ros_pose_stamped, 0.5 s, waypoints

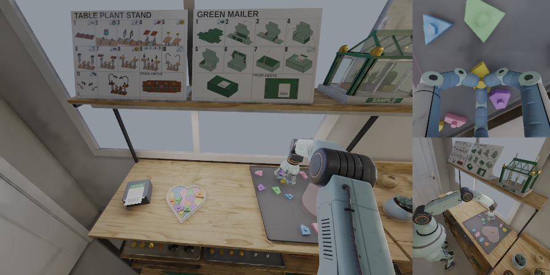R 610 -216 39, 0 -1 -100, 95 31 -1, 9, tips 0 -12 132, 11 6 132, -11 6 132. Base. Camera 57 215 722, 81 5 -58, 6 -100 0
pose: {position: {x: 0.6098, y: -0.2155, z: 0.0389}, orientation: {x: 0.589, y: 0.808, z: -0.004, w: 0.000}}
gripper: {position: 0.0090}
thumb: {thumb_x: 0.0000, thumb_y: -0.0123, thumb_z: 0.1317}
index: {index_x: 0.0109, index_y: 0.0059, index_z: 0.1318}
middle: {middle_x: -0.0112, middle_y: 0.0064, middle_z: 0.1316}
base: {forward: 0.0000, left: 0.0000, turn_left: 0.000}

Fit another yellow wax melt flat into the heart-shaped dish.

pose: {position: {x: 0.5930, y: -0.1064, z: 0.0789}, orientation: {x: 0.586, y: 0.810, z: -0.001, w: 0.001}}
gripper: {position: 0.0000}
thumb: {thumb_x: 0.0000, thumb_y: -0.0080, thumb_z: 0.1291}
index: {index_x: 0.0027, index_y: 0.0015, index_z: 0.1268}
middle: {middle_x: -0.0030, middle_y: 0.0021, middle_z: 0.1266}
base: {forward: 0.0000, left: 0.0005, turn_left: 0.000}
